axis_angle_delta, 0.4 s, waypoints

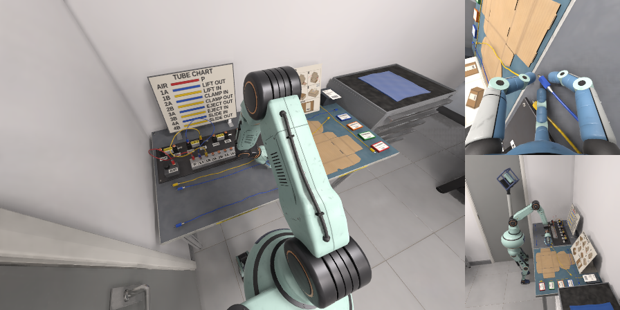R 426 -193 19, -1 -75 -67, 1 67 -75, 26, tips 0 -21 146, 18 9 146, -19 9 146. Base. Head -20 53. Camera 38 185 709, 56 -21 -80, -34 -94 0

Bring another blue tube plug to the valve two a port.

position: 0.0 -0.1 -0.2; rotation: -0.51 0.86 0.07 0.1; gripper: 0.6; thumb: 0.0 1.1 -0.4; index: -1.4 -0.6 -0.7; middle: 1.4 -0.6 -0.6
